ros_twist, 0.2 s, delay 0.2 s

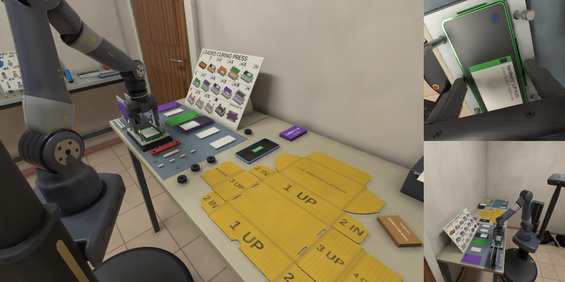R 356 -175 51, 0 0 -100, 50 -86 0, 82. Base. Camera -473 -384 445, 86 -5 -51, -10 -99 -7

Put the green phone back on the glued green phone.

twist: {linear: {x: 0.113, y: -0.108, z: 0.092}, angular: {x: -0.01, y: -0.01, z: -1.18}}
gripper: {position: 0.082}
cmd_vel: {linear: {x: 0.000, y: 0.000}, angular: {z: 0.00}}
